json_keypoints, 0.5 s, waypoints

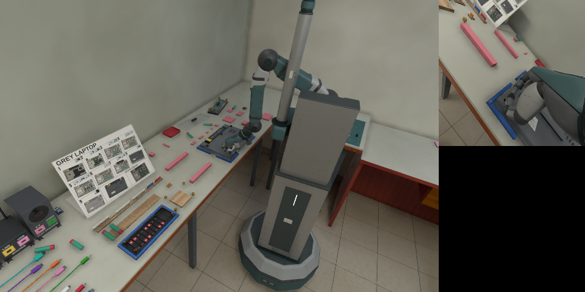R -34 425 851, -3 2 -100, -14 99 2, 4, tips 18 33 107, 18 59 108, 6 44 65. Base. Camera -1148 66 1737, 76 29 -58, 40 -92 5
{"arm": {"points": [-30.3, 422.8, 970.8, -32.5, 413.4, 850.6, -35.9, 436.9, 851.1], "thumb": [18.2, 32.9, 106.6], "index": [18.2, 59.1, 107.9], "middle": [6.4, 44.1, 65.1]}, "base": [0.0, 0.0, 0.000]}

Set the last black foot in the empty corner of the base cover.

{"arm": {"points": [-30.9, 424.7, 960.8, -33.5, 416.6, 840.6, -36.5, 437.4, 841.1], "thumb": [18.2, 34.4, 106.0], "index": [18.9, 55.5, 105.6], "middle": [6.4, 44.2, 67.6]}, "base": [0.1, 0.0, 0.000]}
